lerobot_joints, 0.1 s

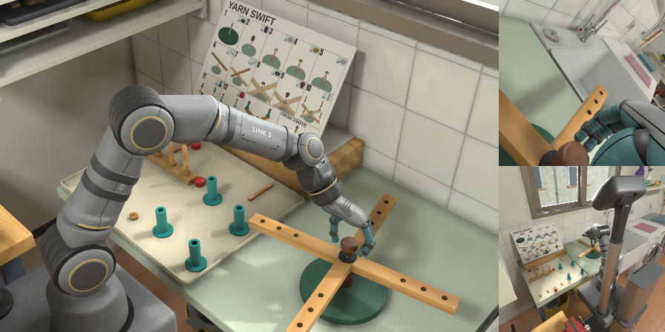R joints 14 24 -8 99 -41 42 82, 488 -247 138, 0 0 -100, 25 -97 0, 43, tips 14 12 105, 18 67 105, 3 67 105. Torso joints 579. Base. Camera -265 -717 991, 57 56 -61, 70 -72 0
{"j1.pos": 14.1, "j2.pos": 24.3, "j3.pos": -8.1, "j4.pos": 98.6, "j5.pos": -40.7, "j6.pos": 42.0, "j7.pos": 81.8, "grip.pos": 53, "thumb_x.pos": 13.7, "thumb_y.pos": 11.8, "thumb_z.pos": 104.6, "index_x.pos": 17.9, "index_y.pos": 67.5, "index_z.pos": 105.2, "middle_x.pos": 2.9, "middle_y.pos": 67.1, "middle_z.pos": 105.4, "t1.pos": 578.6, "forward.pos": 0.0, "left.pos": 0.0, "turn_left.pos": 0.0}

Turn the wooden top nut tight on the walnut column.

{"j1.pos": 32.9, "j2.pos": 18.6, "j3.pos": 5.3, "j4.pos": 106.7, "j5.pos": -28.9, "j6.pos": 21.2, "j7.pos": 38.1, "grip.pos": 54, "thumb_x.pos": 13.5, "thumb_y.pos": 11.0, "thumb_z.pos": 104.6, "index_x.pos": 17.9, "index_y.pos": 67.4, "index_z.pos": 105.1, "middle_x.pos": 3.0, "middle_y.pos": 66.7, "middle_z.pos": 105.3, "t1.pos": 578.6, "forward.pos": -0.1, "left.pos": -0.2, "turn_left.pos": 0.0}
